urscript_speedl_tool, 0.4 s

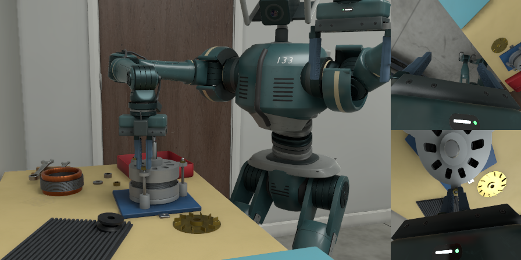R -125 256 1016, 0 100 -1, 100 0 -4, 12. L 266 25 748, 0 100 0, -78 0 62, 110. Base. Camera 381, 0 17 99, 100 -1 0

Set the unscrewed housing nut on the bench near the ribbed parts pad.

speedl(in_tool([-0.001, 0.001, -0.012, 0.00, 0.01, 0.02]), a=5) # right
rq_move(255) # right
speedl(in_tool([0.000, 0.000, 0.000, 0.00, 0.00, 0.00]), a=5) # left
rq_move(0) # left
set_base([0.000, 0.000, 0.000])
